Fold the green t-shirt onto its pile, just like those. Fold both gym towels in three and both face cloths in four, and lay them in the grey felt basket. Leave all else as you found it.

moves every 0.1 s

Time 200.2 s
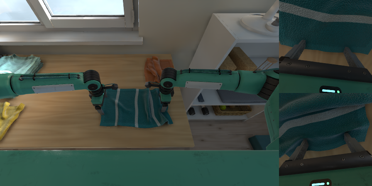C556 R534655336501600500500500600101e620581309 L448655333501600500500500400107e365573300 E500554

hold
hold
hold
L497502500
R499502500500501501500 L496502500
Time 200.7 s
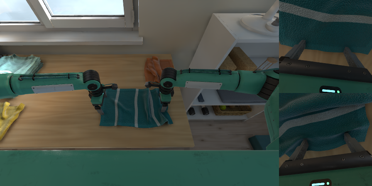C556 R534655336500600500500500600101e620581309 L448655333501600500500500400107e365573300 E500554

L495503500
R498502500 L494503501
R498502500500501500500 L491502501500501501500
R498502499 L489502502
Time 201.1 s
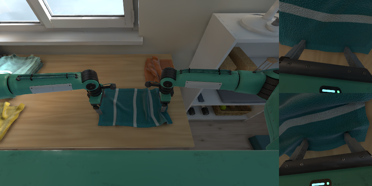C556 R533655336500600500502500600100e620581309 L445655334500600499499499400107e364573299 E500554

R498502499500501500500 L487503503501501501500
R497502499500501500500 L486503503
R496502499500502501500 L485502504500502500500
R495502499500502501500 L485502506
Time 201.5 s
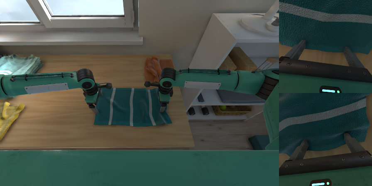C556 R532655336500600500504500600101e620581309 L440655336500600499496499400107e361572296 E500554

R495502498500502500500 L487502507501502501500
R494503498500503500500 L489502509501503501500
R494503497500505500500 L492502511500505500500
R493502496500508500500 L496502513500508500500
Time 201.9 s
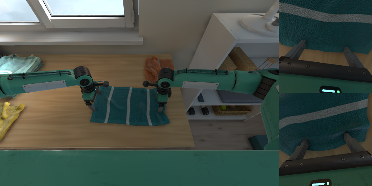C556 R531655336500600500509500600101e618582310 L436655339500600500491500400106e360571295 E500554

R491502492500511500500 L499502515501511501500
R489503489500512501500 L499502518501512501500
R488503486500512501500 L500502521500512500500
R488502484500513500500 L500502524500512500500
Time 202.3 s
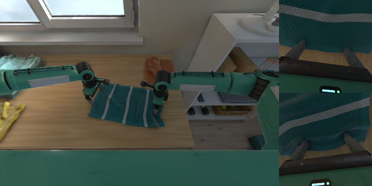C556 R526655331500600500528500596101e615585311 L436655348500600499472499404106e363571298 E500554

R487502481500513500500 L500502526501513500500
R485503479500513500500 L500502526501513500500
R485503479500513500500 L500502526500512500500
R484503478500512501500 L501502527500512500500
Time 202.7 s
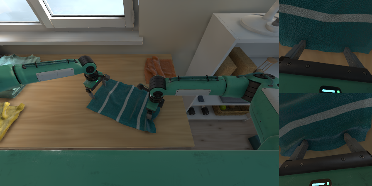C556 R519655323500600500546500589100e611589312 L436655360500600499455499411106e368571303 E500554

R483503478500512501500 L501502527501513500500
R483503479500513500500 L501502525501513500500
R483503480499513500500 L501502523501512500500
R483502481499512500500 L501502521500512500500
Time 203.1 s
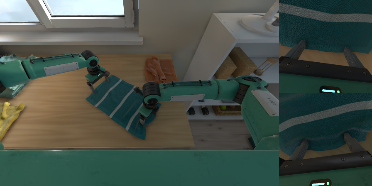C556 R512655314500600500562500579101e605594313 L437655370500600500439500421107e373572308 E500554

R483502483500512500500 L501502518500513501500
R482503486500513500500 L501502516501513501500
R482502487500513500500 L503502514501513500500
R482502488500513500500 L505502513500513500500
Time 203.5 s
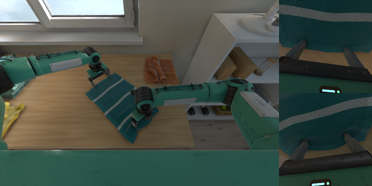C556 R504655309500600500576500565100e597599315 L438655377500600500424500435106e378572311 E500554

R482503489500513500500 L508502513500513500500
R482503489500513501500 L511502513501513500500
R481502489500513501500 L513502512500513500500
R480502489500513500500 L514502511500513500500
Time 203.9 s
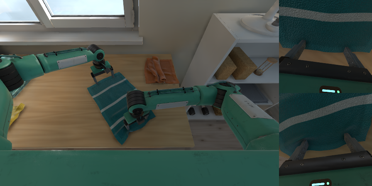C556 R496655305500600500587500549101e589604315 L443655383500600500413500451106e383573315 E500554

R480503490500513500500 L516503511500513500500
R479502490500513500500 L518503510500513500500
R479502490500513500500 L520502509500513500500
R479503491500513500500 L520503508501512500500
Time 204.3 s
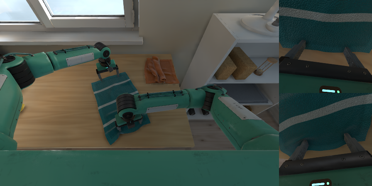C556 R488655301500600500594500534100e579609315 L449655387500600500406500466106e391574319 E500554

R480502492500512500500 L521503507501512500500
R480502493500512501500 L521503506500512500500
R481502494500511501500 L520503505500511500500
R483502494500510500500 L518503504500510500500
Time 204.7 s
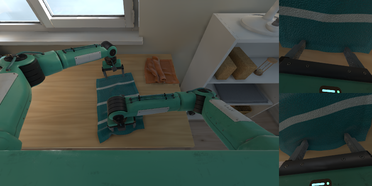C556 R478655298500600500599500515101e570613313 L459655390500600500401500485106e398575323 E500554

R485502495500508500500 L516503503500508500500
R487502496500507500500 L515502502500507500500
R488503497500507500500 L513502502500507500500
R490502497500506500500 L512503501500506500500
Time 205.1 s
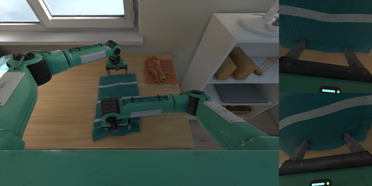C556 R473655297500600500600500504100e563615312 L464655392500600500400500495106e404576325 E500554

R492502497500504500500 L510503500500504500500
R494502498500503501500 L508502500500503500500
R496502499500503500500 L506503500500503500500
R497502499500502500500 L504503499
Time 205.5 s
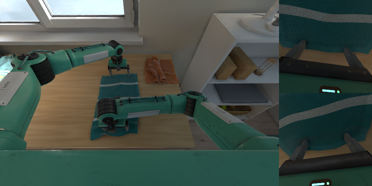C556 R471655296500600500600500500101e560616311 L467655392500600500400500499106e406576325 E500554

hold
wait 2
R500500500 L501500499
R500495500e501493500 L501495499e503495500
R500486500e501484500 L501486499e503486500
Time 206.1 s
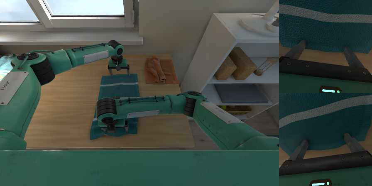C556 R470655296500600500600500500101e560616311 L467656392500600500400500500107e407576325 E500554

R501477499e501479500 L501477499e502480500
R501473498e500478501 L501472498e501478500
R501476499e500479501 L501475499e501480501
R500481500e501481500 L500480500e503483501
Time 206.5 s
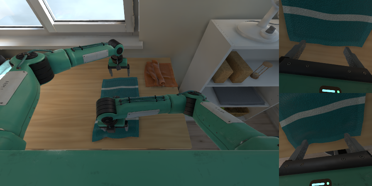C556 R470653296500600500600500500101e560616311 L467654392500600500400500500107e406575325 E500554

R501482500e501481500 L500482499e503483500
R501481499e501480500 L501480499e503482501
R501481499e501480500 L501480499e503482501
R501484499e501482499 L501484499e504484500
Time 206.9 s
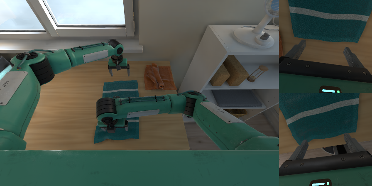C556 R470654296500600500600500500101e560616311 L467654392500600500400500500107e406575325 E500554

R501492499e502488498 L501491499e504490500
hold
hold
L500499499
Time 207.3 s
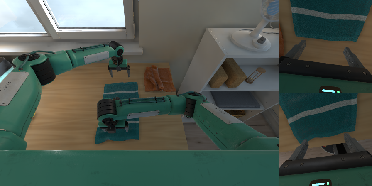C556 R470656296500600500600500500101e560617311 L467656392500600500400500500107e407576325 E500554

R500498499
hold
R501499499e501496503 L500498497
R502499499500498500497e502492506 L499498496500499500496
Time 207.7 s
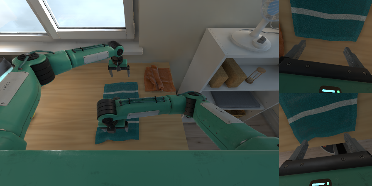C556 R470655296500600500600500500101e560616311 L467656391500600500400500500107e406576325 E500554

R504499499500496500500e504492506 L497498492500496500500
R505499499500495500497 L495498488500494500496
R506499499500493500500 L492497483501493500500
R507499499500491500495 L490496479500491500494
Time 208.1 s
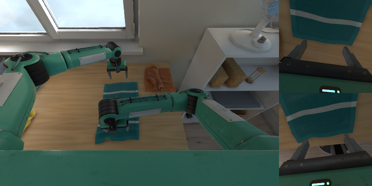C556 R472655296500600500600500508095e562613313 L465655386500600501400500492099e400576323 E500554

R509499500500488500500 L488496475500488500500
R511500500500486500495 L487496471500486500494
R512500499500485500500 L486497467500485500500e474496487
R512499499500484500495 L485497464500484500494
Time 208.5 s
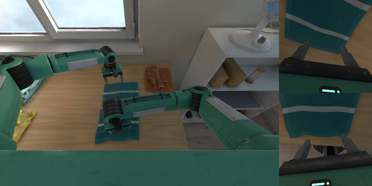C556 R476655296500600500596500528085e566611315 L459654374500600501404500471087e389574317 E500554

R512499500500483500500 L485497463500483500500
R512500500500483500495 L486498463499483500495
R512500499500484500500 L488499464499483500500
R512500499500484500496 L489499463500483500494
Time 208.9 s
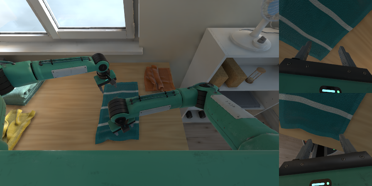C556 R481655296500600500585500552075e572607316 L452653358500600501415500447076e376574309 E500554

R511500500500483500500e510488505 L490499462500484500500
R510500500500483500495 L492499463499484500495
R510501500500484500500 L493500463499483500500e484498485
R510501500500484500495 L493501462500483500495e486500485
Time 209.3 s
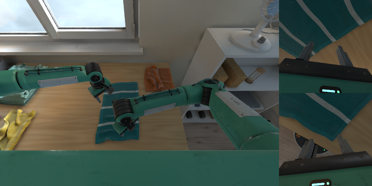C556 R486656297500600500569500572066e576603318 L448654342500600500432500427065e368574301 E500554

R510501500500483500500 L494501463500484500500
R509502499500483500495 L494503462499483500495
R508503499500483500500 L494504462499483500500
R509504500500483500496 L495505461500484500496
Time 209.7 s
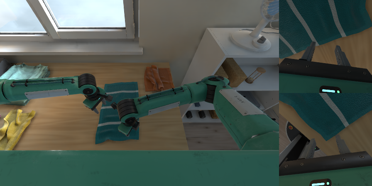C556 R490657297500600500548500588056e579600319 L444655325500600500453500412055e361576293 E500554

R508504500500484500500 L496506462500484500500
R508504499500484500496 L496507462500483500496
R508505499500484500500 L496507463500484500500
R507505500500485500497 L498507465499485500500e493504488
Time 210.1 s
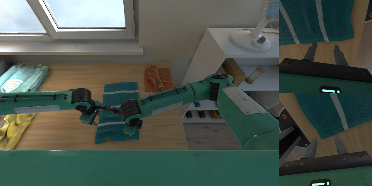C556 R492659297500600500527500596048e582597320 L442658311500600501473501404047e356579285 E500554

R506504500500487500500 L499506469499487500500
R505503500500489500500 L499506473500489500496
R504503499500491500500 L500505478500491500500
R503502499500492500500 L501504482500493500500
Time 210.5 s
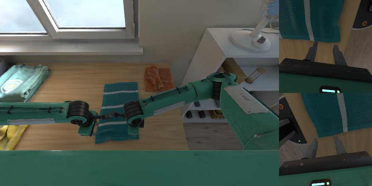C556 R495661297500600500508500600045e584596320 L441661298500600500492500400043e353582281 E500554

R503501499500494500500 L501502487500495500500
R502501499500497500497 L501501492500497500500
L500500496500498500500
L500500498
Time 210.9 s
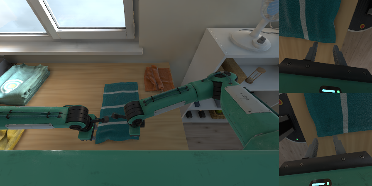C556 R495662297500600499500501600042e584595321 L441662293500600500499500400043e353583279 E500554

hold
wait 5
R502499499 L502499499
R503500499e502496501 L503499499
hold
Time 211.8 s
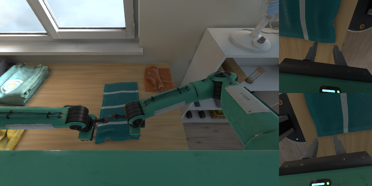C556 R496663297500600499501501600042e585595321 L441662293500600500500500400043e353583280 E500554

hold
R501510498501498500500 L501511497500498500500
R502522498501497500500 L502522496500497500500
R503526498500496500500 L502526495500497500500
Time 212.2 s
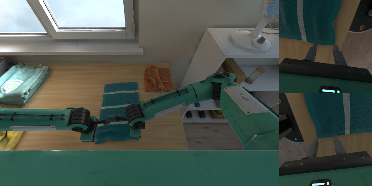C556 R496668297500600500498500600042e584597320 L442668292500600500502500400043e354586280 E500554

R503523498500496501500 L502523496500497500500
R501514499 L502513497
R501504499 L501503498
hold
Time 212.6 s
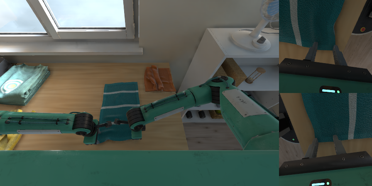C556 R496674297499600500495500600042e585600318 L442674291500600500505500400043e355589279 E500554

hold
R501500499 L501500499
R501503500500500499500 L501503500500499500500
R501506500 L501506500
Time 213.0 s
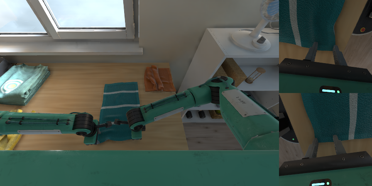C556 R497675297500600500495500600042e584600318 L442676291500600500505500400043e355590279 E500554

R500507499 L500507500
R500508499 L500507499
R501507499 L501506499
R501506499 L501505499
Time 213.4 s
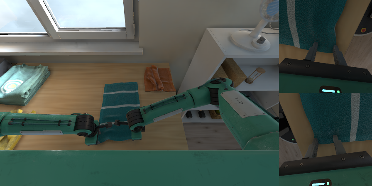C556 R496678297500600500495500600042e584602318 L442678292500600500506500400043e356591279 E500554

R501505499500501500500
R501504499 L501503499
R501503499
R501502499 L501502499
hold
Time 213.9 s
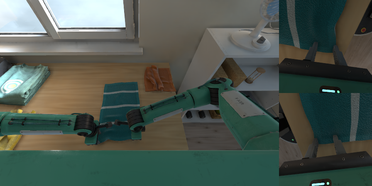C556 R496677297500600501495499600042e584602318 L442678292500600500505500400043e356591280 E500554

R501502500500500500490 L501501499500500500490
R501502501500500500490 L501501500500500500490
R501501502500500500490 L501502502500500500490
R501501503500500500495 L501501503
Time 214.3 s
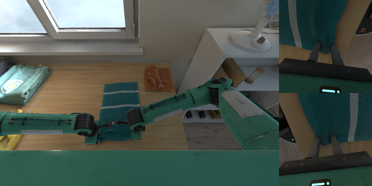C556 R496677298500600500495500600027e584601318 L442678292500600500506500400027e356591280 E500554

R501502504500500500490 L501501504500500500490
R501502504 L500502504
R501502503500500500490 L500502504500500501490
R501502504500500500490 L500501504500500501490
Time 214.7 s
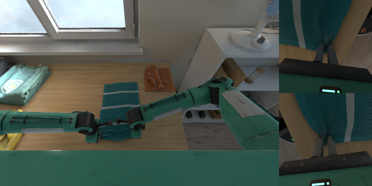C556 R496677299500600500495500600012e584601318 L442678294499600499506499400012e356591280 E500554

R501502504500500500494 L501501504500500500494
R501502505500501500494 L500502505501500500494
R501502505 L500502505
R502502504 L500502504
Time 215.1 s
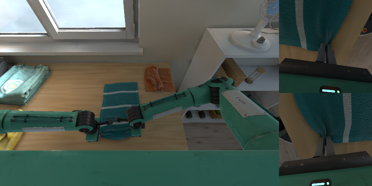C556 R496677301500600500495500600006e585601319 L442678296500600500505500400005e357591281 E500554

hold
R502503501501500500490 L500501501500500500490
hold
hold
hold
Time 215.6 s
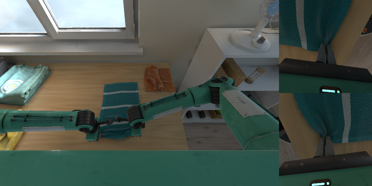C556 R496677301500600501495499600004e585600318 L442678296500600500505500400004e357591281 E500554

R502500500499500499500 L500499501
R502497502498500499500 L500496502498500500500
R501492504496500500500 L500490504496500500500
R501485507494500500500 L500484507495500500500
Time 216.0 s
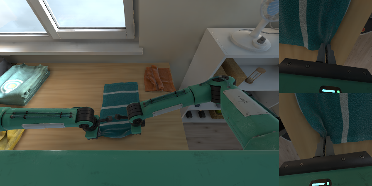C556 R496675303501600496496504600004e585599318 L442675297500600496506496400004e357589281 E500554

R500479511493500500500 L500479511493500500500
R500476516491499500500 L500476516491500500500
R500475522490499499500 L500476521490500500500
R500477526490500499500 L500477526490501500500
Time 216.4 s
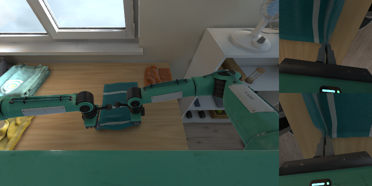C556 R496666310501599485495516599004e587593321 L442666304500599484506484401004e357584286 E500554

R499481528489500500500 L499480529490501499500
R499485530489500500500 L499484530489500499500
R499489532490500499500 L499490532489500500500
R500495532490500499500 L499495533490500500500
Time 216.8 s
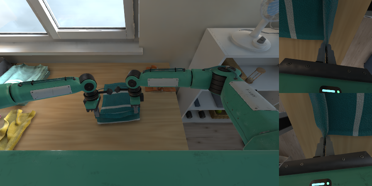C556 R496659325502594467495533594004e584590323 L441659320501594467505466406004e362582293 E500554

R500501532489500500500 L499500533490500500500
R499506531489500500500e478503503 L499505531490500500500e522504523
R500511529490500499500 L500511529490500499500e524506523
R500515526491500499500 L500515527490500499500
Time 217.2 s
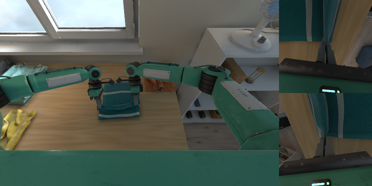C556 R495661338503588453495547588004e575591324 L441661333502589454505454412004e371583302 E500554

R499519522491500500500 L499518522490500500500
R500520518491500500500 L500519518491500500500
R501518512492500499500 L500518512493500500500
R501514508494500499500 L500514508495500500500
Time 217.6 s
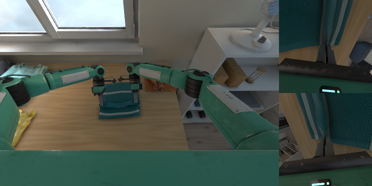C556 R495671347503580440496560580004e562596322 L440671342503581441504441419004e382589308 E500554

R500509504497500500500 L501509504497500500500
R500506501498500500500 L501505501498500500500
L501502500
hold
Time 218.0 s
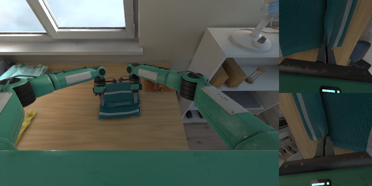C556 R495673348503578438496562578004e557598321 L440673343503579439504439421004e385591310 E500554

hold
L500499499499500500500
hold
L501499499
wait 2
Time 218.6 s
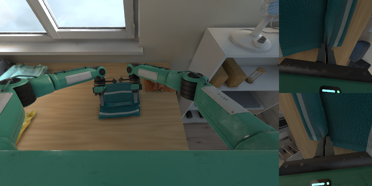C556 R495673348503579438496562578004e557598321 L440673343503579439504439421004e385591310 E500554

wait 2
R501499500 L501499500
R501499501501500500510 L501498501500501500510
L501498501
R501498500502500500519 L501498500501500500512
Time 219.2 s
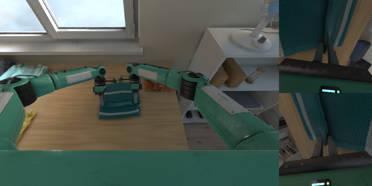C556 R495673348504579439496561579014e557598321 L440673343503579439503439421014e386591310 E500554

R501498500503500500500 L501498500503500500500
R501497501505500501510 L500497501505500501510
R501498502508500501500 L500498503508500501500
R501498503509500501500 L500498503510500500500
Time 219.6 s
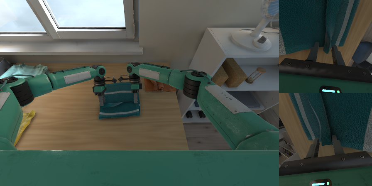C556 R495672349503584446496554584036e561596322 L440672344502583445504445417036e383590309 E500554

R501499501507500501500e506494503 L501498501507500500500
R501499500504500500500 L501499500504500501500
R501500500504501500500 L500501500504500501500
R500501500506500501500 L501501500506500500500
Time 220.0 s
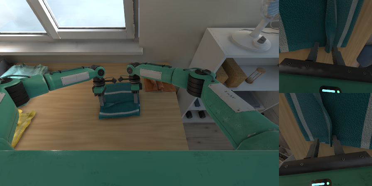C556 R495673350503588452495548588036e565595323 L440673345502588452504452412036e381589308 E500554

R500501502509500501500 L501501501509500500500
R501501503511500500500 L501501503511500500500
R501501505512500501500 L500501506512500501500e494496497
R500502508513500501500 L500501509513500501500e494495497
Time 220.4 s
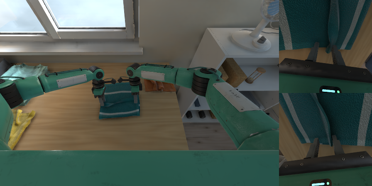C556 R495674352502594465495535594036e570593323 L440674347502594465504465407036e377588305 E500554

R501502511514500501500 L500501511514499501500e494495497
R500501513514500501500 L500501512514500501500
R500500517513500501500 L500500517513500501500
R500500522512500501500 L499500522512500500500
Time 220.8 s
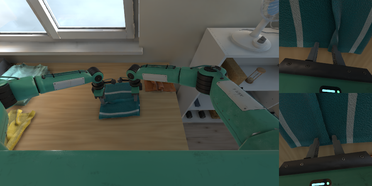C556 R495675359501599488495512599036e573591324 L440675354500599487505487401036e374586304 E500554

R500500524510500501500 L499499525511500500500
R499497523508500500503 L499497523508500501503
R500490521505500500500e493492503 L500490521505500501500
R500484518e493489504 L501484519502500500505
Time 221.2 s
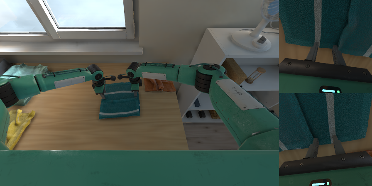C556 R494673369500600500495500600039e571588325 L439673364500600499505499400039e375585305 E500554

R500483518 L501483518
R500485519500500500503 L501485519
R501487521 L500487521
R501490520 L500490521
